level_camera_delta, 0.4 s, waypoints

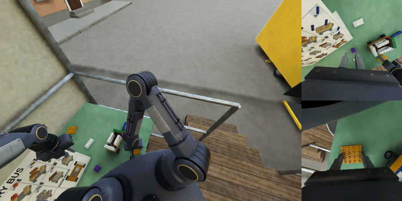R -105 786 195, 0 100 0, -99 0 -17, 57. L -396 568 126, 0 100 1, 78 0 63, 20. Base. Camera 805, 0 78 62, 100 0 0

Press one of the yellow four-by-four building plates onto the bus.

R473425516500511500490 B500500500
